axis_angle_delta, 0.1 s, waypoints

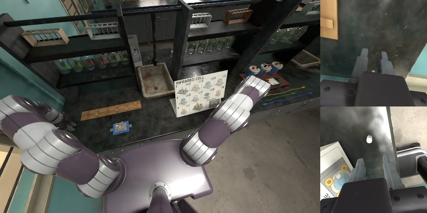R 298 -620 67, 0 0 -100, -100 9 0, 36. L 409 485 113, -1 -1 -100, -100 -2 1, 24. Base. Camera 10 -18 786, 52 -13 -84, -24 -97 0

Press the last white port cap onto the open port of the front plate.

right position: -0.2 -3.0 -0.2; rotation: -0.99 -0.04 -0.11 0.6
left position: 0.0 0.0 0.0; rotation: -0.01 -0.16 0.99 0.6
base: 0.0 0.1 0.0
